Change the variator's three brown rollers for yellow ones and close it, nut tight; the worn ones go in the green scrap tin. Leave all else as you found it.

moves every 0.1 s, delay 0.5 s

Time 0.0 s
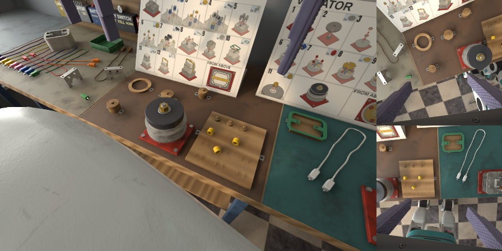C550 R546534292500600500578500438128e584480228 L450539349500600500579500439128e399485294

hold
B500500502
B500500507
B500500515
B500500523
L499500500 B500500530
B500500537
R499500500 B500500543
B500500550
L499500500 B500500556
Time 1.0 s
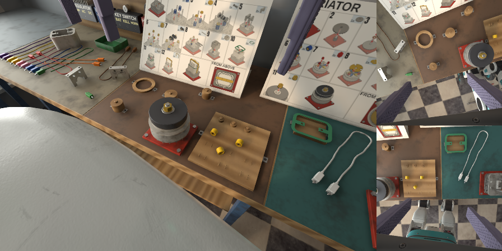C550 R546534292500600500578500438128e584480228 L450539349500600500579500439128e399485294

B500500561
R500500501 B500500566
B500500570
B500500574
B500500577
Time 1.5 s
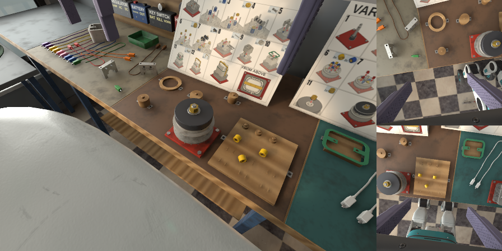C550 R546534292500600500578500438128e584480229 L450539349500600500579500439128e399485294

L499500499 B500500580
R499500500 B500500582
B500500583
B500500584
B500500583
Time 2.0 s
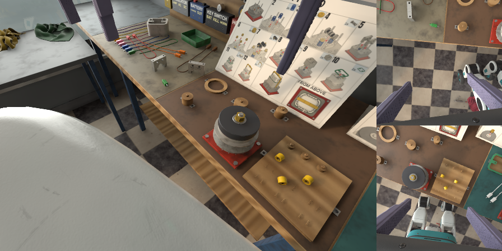C550 R546535292500600500578500438128e584480229 L449539349500600500579500439128e399485294

B500500582
B500500581
B500500579
B500500576
B500500572
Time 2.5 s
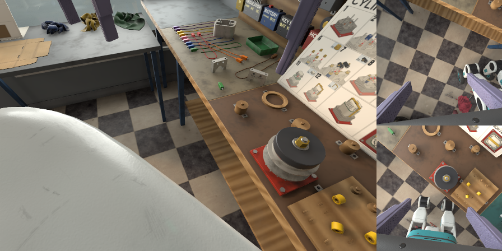C550 R546535292500600500578500438128e584480229 L449540348500600500579500439128e399485294

B500500568
L501500500 B500500563
B500500558
R501500499 B500500553
B500500547
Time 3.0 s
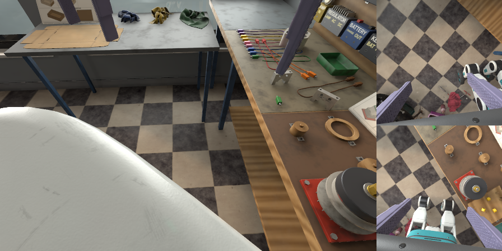C550 R546535292500600500578500438128e584480229 L449540348500600500579500439128e399485294

B500500540
B500500533
L501500500 B500500526
B500500519
B500500511
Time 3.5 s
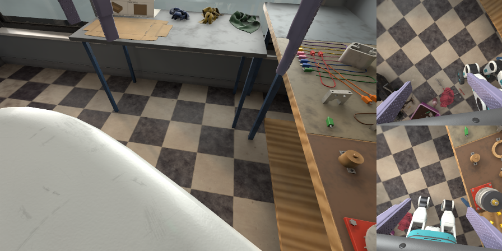C550 R546535292500600500578500438128e584480229 L449540348500600500579500439128e399485294

R501500500 L501500501 B501500504
B510500501
R501500500 B525500500
B541500500
B550500500
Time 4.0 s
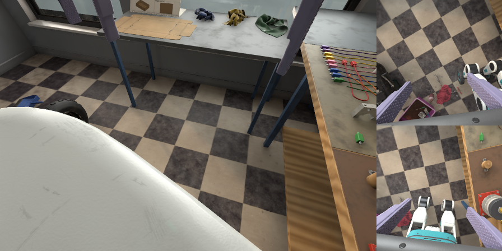C550 R546535292500600500578500438128e584480229 L450540348500600500579500439128e399485294

B553500500
B548500500
B538500500
B523500500
B507500499
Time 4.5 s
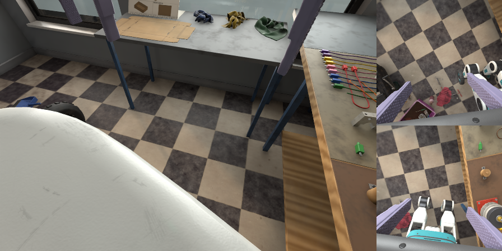C550 R546534292500600500578500438128e584480228 L450540349500600500579500439128e399485294

B499500494
B497500486
B499500477
B500500468
L501500500 B501500460
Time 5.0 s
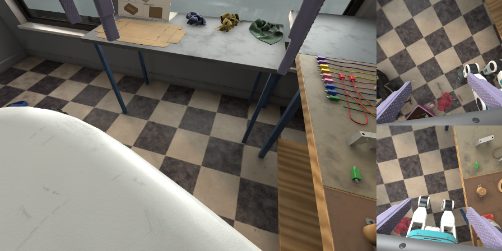C550 R546535292500600499578500438128e584480228 L450540349500600500579500439128e399485294

B501500453
R501500499 B501500446
L501500500 B500500440
B500500434
B500500430
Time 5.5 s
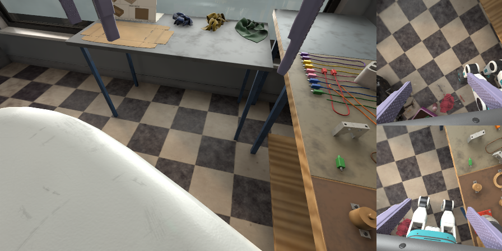C550 R546534292500600500578500438128e584480228 L450540349500600500579500439128e399485295

B500500426
B500500422
B500500419
L501500500 B500500418
B500500418
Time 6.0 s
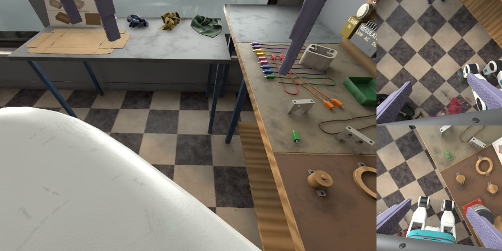C550 R546534292500600500578500438128e584480228 L450540349500600500579500439128e400485295

B500500419
B500500420
B500500422
B500500425
B500500429
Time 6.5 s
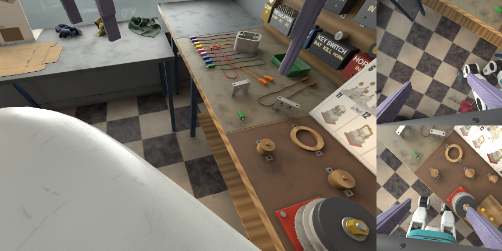C550 R546534292500600500578500438128e584480228 L450540349500600500579500439128e400484295

R500500500 B500500434
B500500440
L499500500 B500500446
B500500452
B500500460
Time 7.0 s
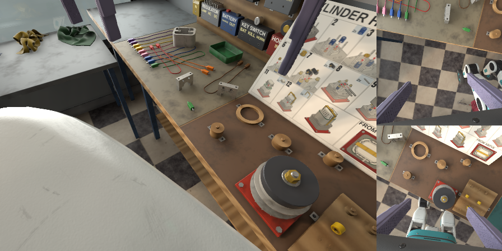C550 R546534292500600500578500438128e584480228 L450540349500600500579500439128e400484295

B500500468
R499500500 L499500500 B500500476
B500500484
R499500501 L499500500
L499500500
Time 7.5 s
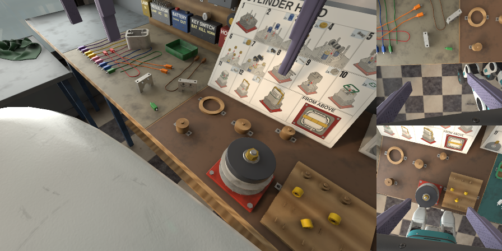C550 R546534292500600500578500438128e584481228 L450540349500600500579500439128e399485295

hold
hold
hold
R503503497
R508507493
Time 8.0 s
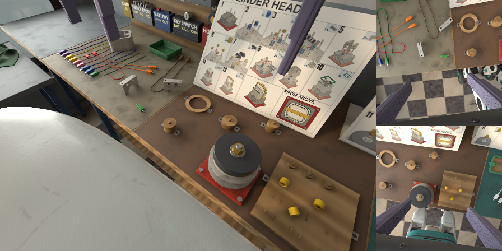C550 R546534292500600500578500438128e584480229 L450540349500600500579500439128e399485295

R516514486
R523521480
R530527475e530511472
R535531470e532514467
R537532468e532517464
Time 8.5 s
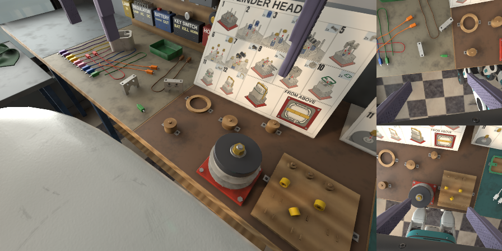C550 R548536291500600500578500438128e586481227 L450540349500600500579500439128e399485295

R537533468e529520464
R537533468e526522463
R536532469e523524463
R531528472e518522467
R526523477e512519473
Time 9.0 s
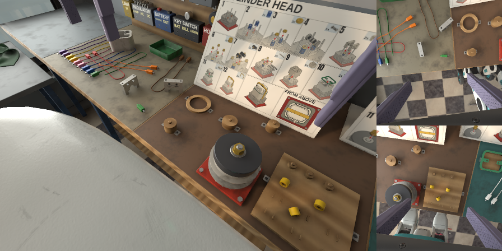C550 R564551277500600500578500438128e602488212 L450540349500600500579500439128e399485295

R518516485
R511509491
R505504496
hold
hold
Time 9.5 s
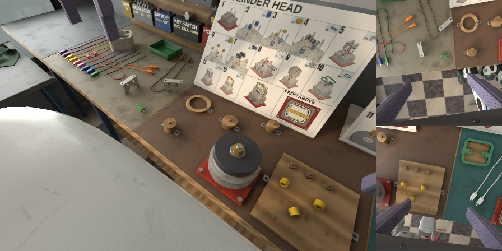C550 R582567261499600500578501438128e614500193 L450540349500600500579500439128e399485295

hold
hold
L500501499500501499500
L499502498499503497500
L499504497498505496500
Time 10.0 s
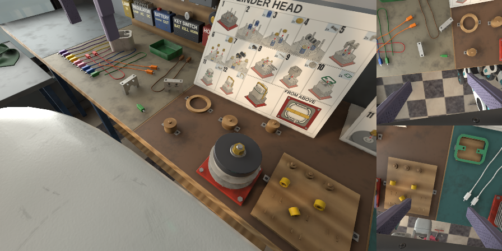C550 R585569259500600500578500438128e615502190 L450539349500600500579500439128e399485295

L500505496498506494500e490510500
L501506494497509492500e487513499
L502508493497511490500e485519500
L505509492497514488500e484524502
L508510490497517486500e484527504
L511510489498519485500e484531506
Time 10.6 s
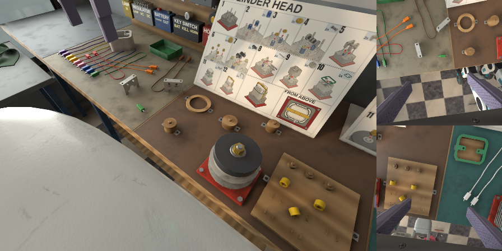C550 R585569259500600500578500438128e615502190 L450541348505600498576495435128e396489295

L515510489499521484500e486534509
L520511489500524483500e489538513
R500500500 L524513490501526482500e494540518
L528514491503528481500e499543522
L533514491505529482500e506543527
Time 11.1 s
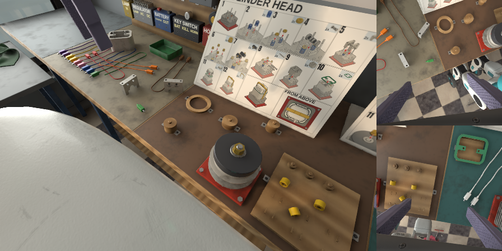C550 R585569259500600500578500438128e615502190 L452545343525596489553477419128e387502296

L539513490507531483500e513539531
L544511488509533483500
Re500500501 L548508485511535483500e528530536
L550504481513537484500e534523538
L550499477515538485500e540512537
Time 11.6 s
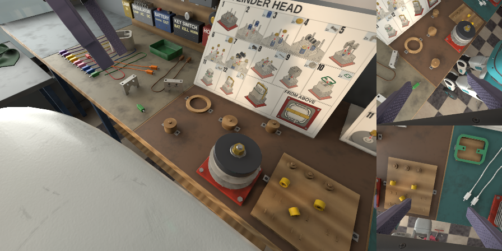C550 R585569259500600500578500438128e615502190 L465552338547584473500470405128e385524307

L548498472516538486500e545505534
L546496470517538488500e546496531
Re500500500 L542496469518538489500e548487526
Re500500500 L537496469519537491500e548481521
L531497469520536492500e547474515
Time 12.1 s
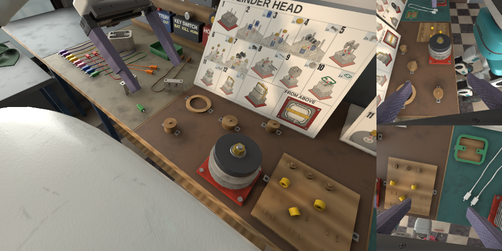C550 R585569259500600500578500438128e615503190 L490557329548576456434498425128e402539326

L526498471520534494500e544469509
L522500474519532496500e542469505
L518502478518530498500e539467500
L513503482518528500500e534466496
L510503486517525501500e529467492
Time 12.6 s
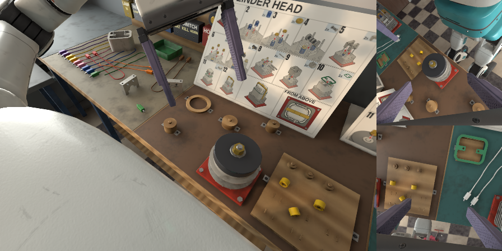C550 R585569259500600500578500438128e615502190 L513555313529584454405529492128e429531340

L508503489515522501500e525469490
L506503493514519502500e521473489
L504503496512516502500e518477489
L503502497510513502500e514481490
L502501498508510502500e510485492
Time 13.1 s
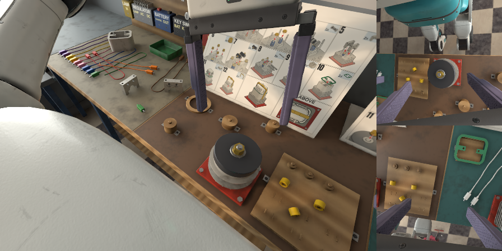C550 R585569259500600500578500438128e615503190 L523556300510596475420523556128e450512339

L501501499506506502500
L500501500503504501500e503494496
hold
hold
hold
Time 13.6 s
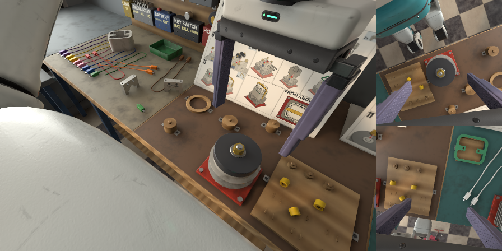C550 R585569259500600500578500438128e615502190 L526557297501600496442504581128e459500334

L501504500500502500460
L500509500500506500460
L500517500500510500460
L500523500500512500500
L501521500500511500460
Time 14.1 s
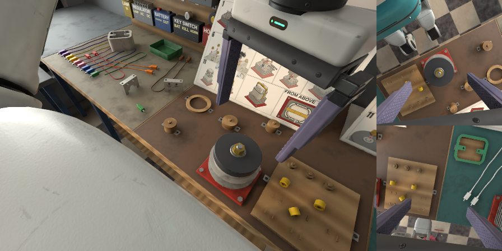C550 R585569259500600500578500438128e615502190 L526557297500600500446500584128e460499332

L500516500500508500460
L500511500500504500460e499503502
L500507500500501499460
L500503500
L500501500500500500465
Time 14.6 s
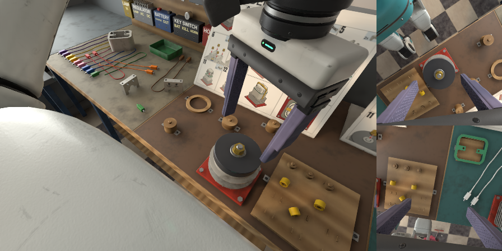C550 R585569259500600500578500438128e615502190 L526565297500600500460500592088e461504335

hold
L500500500
hold
hold
L499502500500500500495
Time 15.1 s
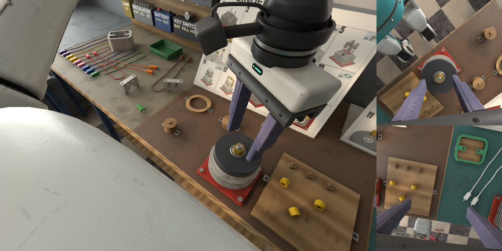C550 R585569259500600500578500438128e615502190 L526570297501600500465500594039e461505336

L499505500
L500508500
L500511500
L500511500
L500510500
L500507500
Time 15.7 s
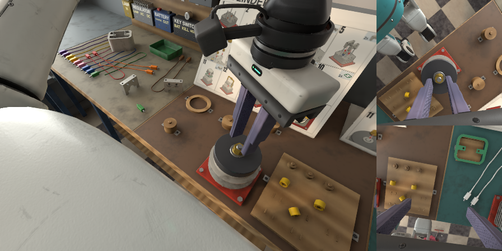C550 R585569259500600500578500438128e615502190 L526571297500600500465500594031e461506336

L500504500
hold
hold
L500500500500500500478
hold
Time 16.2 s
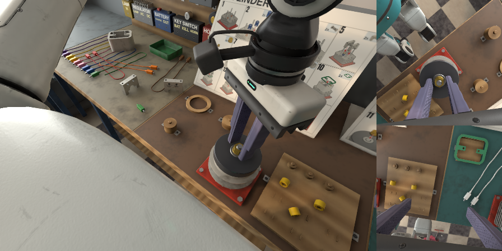C550 R585569259500600500578500438128e615502190 L526576297500600500465500594031e462508337

hold
hold
hold
hold
L500500500500482500500e499494498
L500500500500463500500
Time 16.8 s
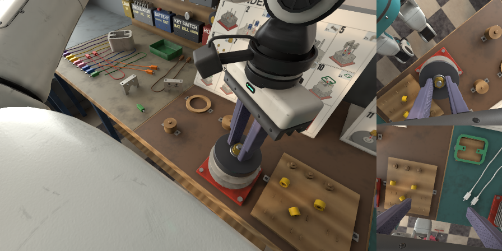C550 R585569259500600500578500438128e615502190 L526576297500600500465500594018e462509337

L500500500500451500500e498488495
L500500500500446500500
L500500500500443500500e498486494
L500500500500443500500
L500500500500443500500e497484492
L500500500500443500500
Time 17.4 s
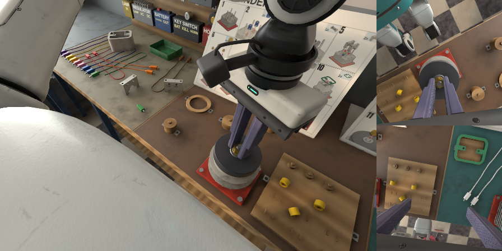C550 R585569259500600500578500438128e615503190 L526576297500600500434500575018e461505336

L500500500500443500500e497484491
L500500500500443500500
L500500500500443500500e498484490
L500500500500443500500
L499500500500443500500e498482488
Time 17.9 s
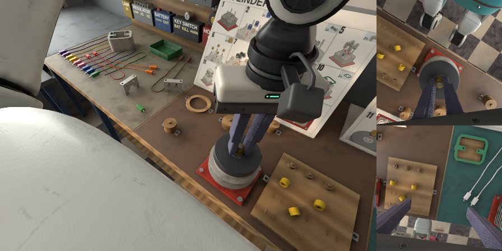C550 R585569259500600500578500438128e615502190 L526576297500600500402500479018e460497332

L499500500500443499500
L499500500500443500500e499482485
L499500500500443500500
L499500500500442500500e501481481
L499500500500442500500
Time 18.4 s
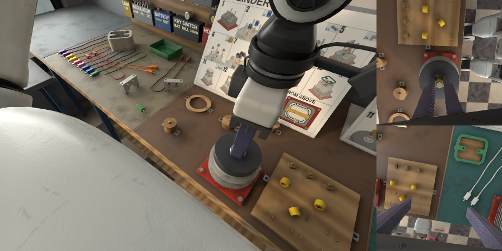C550 R585569259500600500578500438128e615502190 L526576297500600500472500404018e459489326

L499500500500443500500e501492491
L499500500500443500500e500500499
L499500500500443500500e500502502
L499500500500443500500e500502503
L499500500500445500500
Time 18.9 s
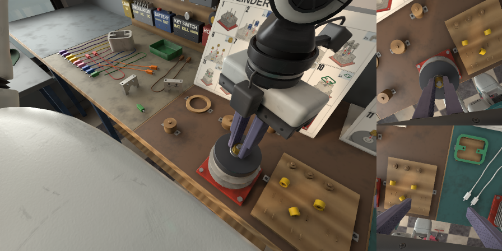C550 R585569259500600500578500438128e615502190 L526576297500600500571500430018e459479317

L499501500500451500513
L499501500500467500500
L499501500500484500500
L500501500500494500500
hold
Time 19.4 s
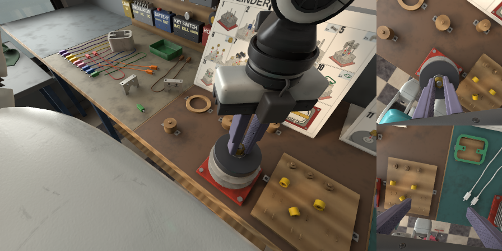C550 R585569259500600500578500438128e615502190 L526576297500600500596500528018e460478316

hold
hold
hold
hold
L500500500500519500500
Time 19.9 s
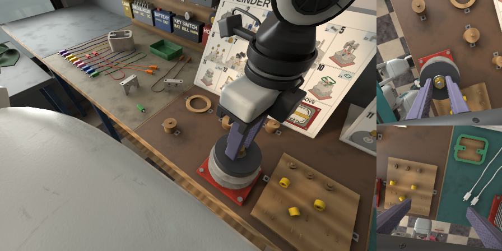C550 R585569259500600500578500438128e615503190 L526576297500600500575500566031e460476313

L500500500500539500500
L499500501500550500500e497516518
L499500500500555500500
L500500500500558500500
L501500500500559500500e500518516
L501500500500559500500
L500500500501559500500
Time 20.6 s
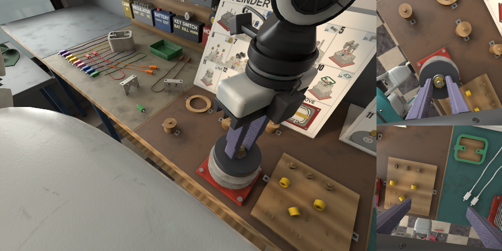C550 R585569259500600500578500438128e615503190 L526576297500600500594500533031e459480318

L500500500500559500500e502516511
L500500500500559501500
L500500500501559501500
L500500500500559500500e502515509
L500500500500559500500
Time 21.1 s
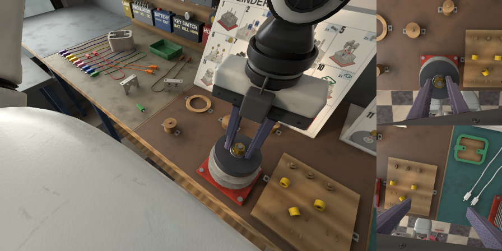C550 R585569259500600500578500438128e615502190 L526576297500600500573500431031e459491328

L500500500500559500500
L500501500500559500500e502514506
L500500500500559500500
L500500500501559500500
L500500500501559500500e503512505
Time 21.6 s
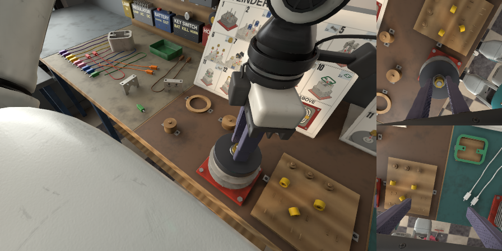C550 R585569259500600500578500438128e615503190 L526576297500600500471500404031e460500333

L500500500500559500500
L500500500500559500500e503512504
L500500500500559501500
L500500500500559500500e503512503
L500500500500557500500
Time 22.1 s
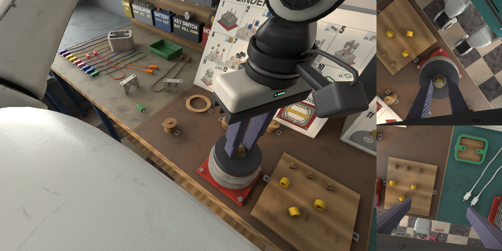C550 R585569259500600500578500438128e615502190 L526576297500600500404500473031e461506336

L500500500500551500478
L500500500500534500500e502505501
L500500500500517500500
hold
hold
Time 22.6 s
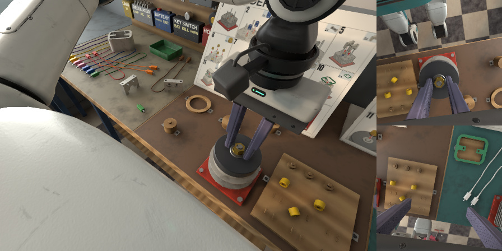C550 R585569259500600500578500438128e615503190 L526576297500600500441500581031e463514339

L500501500500500500500
hold
hold
hold
L500501500500481500500
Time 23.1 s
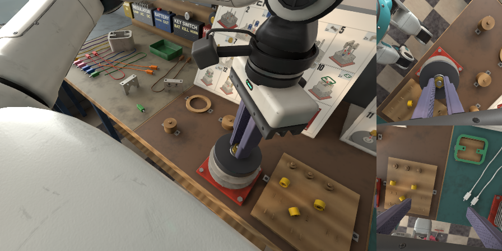C550 R585569259500600500578500438128e615502190 L526576297500600500481500598018e464516339

L500500500500462500500
L500500500500450500500e497488497
L500500500500444500500
L500500500500441500500
L500501500500441500500e496486496
L500501500500442500500
L500501500500441500500
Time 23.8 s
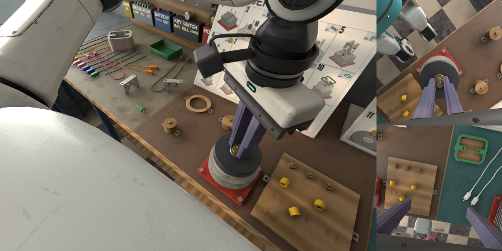C550 R585569259500600500578500438128e615502190 L526576297500600500447500585018e463513338

L500501500500441500500e497486494
L500501500500441500500
L500501500500441500500
L500501500500442500500e497484493
L500501500500442500500
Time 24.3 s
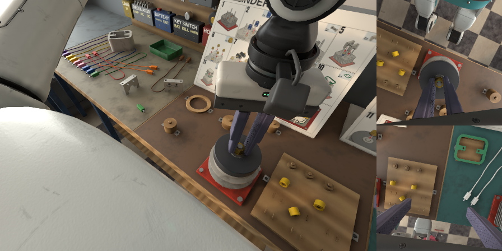C550 R585569259500600500578500438128e615503190 L526576297500600500400500492018e462507336

L500501500500441500500
L500501500500441500500e497484491
L500501500500441500500
L500501500500441500500e498483489
L499501500500442500500
